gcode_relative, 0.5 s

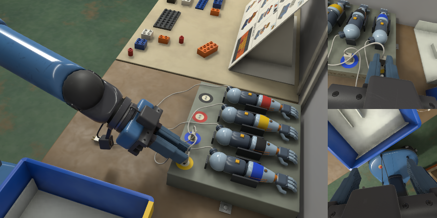R 458 59 175, 0 0 -100, 0 -100 0, 94. L 619 378 74, 81 35 -46, 40 -92 0, 13. Camera 822 59 576, -44 55 -71, 75 66 5

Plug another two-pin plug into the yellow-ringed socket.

T1 G91 G1 X-0.7 Y0.2 Z0.1
T2 G91 G1 X-1.2 Y-0.4 Z-11.5 A-0.2 B0.4 C0.0 S0.0
